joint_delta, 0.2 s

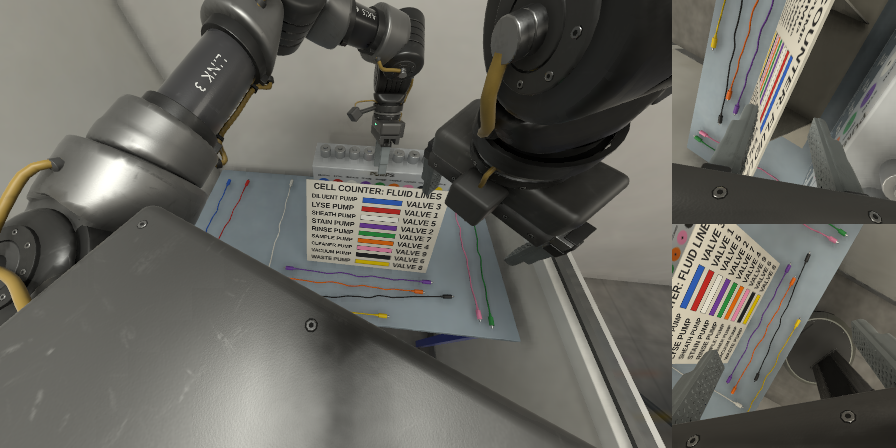R joints 149 1 -89 128 -69 39 67, 314 -38 1391, 27 -14 -95, -45 -90 0, 110. L joints 109 7 -134 68 -58 54 93, 572 142 1172, -34 -16 -93, 79 49 -37, 44. Torso joints 929. Base. Head 28 58. Camera 111 33 1610, 46 25 -85, 47 -88 0

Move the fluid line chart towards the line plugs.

R501499502500501501502500 L468466443436525582411497 B500500500 E500499
